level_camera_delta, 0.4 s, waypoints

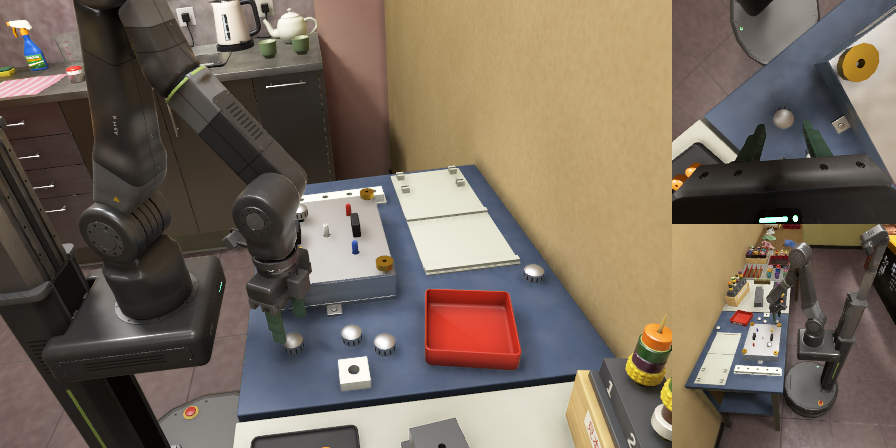R -133 554 563, 0 100 0, 46 0 89, 52. Base. Camera 608, -5 54 84, 100 10 0

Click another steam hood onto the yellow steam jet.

R498538499500500500500
